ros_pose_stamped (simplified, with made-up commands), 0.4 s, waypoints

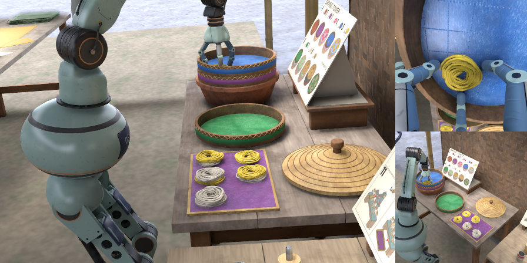R 382 330 152, 0 0 -100, 91 -41 0, 82, tips 0 -50 146, 42 25 147, -42 24 147. Base. Camera 387 -1579 690, -5 92 -38, 100 2 -8
pose: {position: {x: 0.3820, y: 0.3298, z: 0.1522}, orientation: {x: 0.839, y: 0.544, z: 0.000, w: 0.000}}
gripper: {position: 0.0821}
thumb: {thumb_x: 0.0000, thumb_y: -0.0495, thumb_z: 0.1464}
index: {index_x: 0.0420, index_y: 0.0247, index_z: 0.1467}
middle: {middle_x: -0.0423, middle_y: 0.0245, middle_z: 0.1467}
base: {forward: 0.0000, left: 0.0000, turn_left: 0.000}

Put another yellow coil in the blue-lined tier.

pose: {position: {x: 0.3817, y: 0.3294, z: 0.1738}, orientation: {x: 0.839, y: 0.544, z: -0.002, w: -0.001}}
gripper: {position: 0.0828}
thumb: {thumb_x: 0.0000, thumb_y: -0.0500, thumb_z: 0.1464}
index: {index_x: 0.0420, index_y: 0.0250, index_z: 0.1467}
middle: {middle_x: -0.0419, middle_y: 0.0243, middle_z: 0.1466}
base: {forward: -0.0003, left: 0.0003, turn_left: 0.000}
